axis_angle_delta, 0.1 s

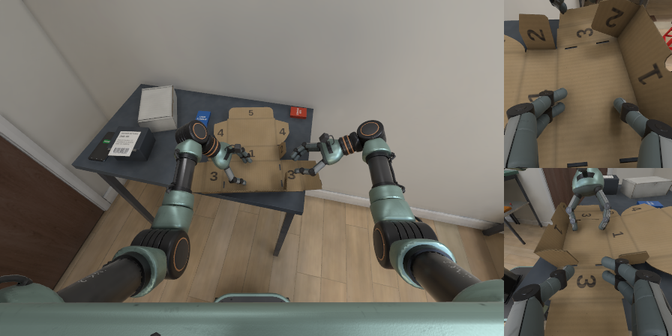R 561 -156 846, -2 84 -54, 100 4 2, 39, tips 0 -28 146, 12 27 147, -12 28 147. L 562 24 806, 3 -62 -79, -98 13 -14, 70, tips 0 47 145, 12 -38 147, -12 -42 147. Base. Head 0 55. Camera 127 -2 1444, 57 0 -82, 0 -100 0

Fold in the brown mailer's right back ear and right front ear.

right position: 0.2 3.4 2.2; rotation: -0.88 -0.39 0.27 13.7; gripper: 2.3; thumb: 0.0 0.8 -0.2; index: 0.0 -0.7 -0.1; middle: 0.0 -0.8 -0.1
left position: -0.3 3.1 1.6; rotation: -0.80 0.09 0.60 2.2; gripper: 8.0; thumb: 0.0 0.8 -0.1; index: 0.0 -0.2 0.0; middle: 0.0 0.1 0.0
base: 0.0 0.0 0.0
head: 0.1 0.0
